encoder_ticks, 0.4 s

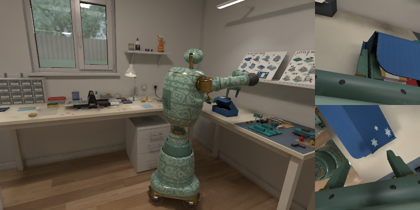R joints 110 31 -92 99 128 -93 25, 501 -70 206, 8 23 -97, 95 -32 0, 78. L joints 86 32 -116 128 34 -122 155, 506 124 103, 95 3 -30, 4 -100 2, 2. Torso joints 302. Base. Camera -712 -1257 501, 36 90 -26, 93 -36 4
3298,2395,997,3177,3506,993,2333,78,3029,2413,728,3502,2430,666,3807,2,302,0,0,2048

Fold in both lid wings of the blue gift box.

3287,2092,949,2785,3775,730,2164,82,3029,2414,728,3502,2427,667,3809,4,302,0,0,2048
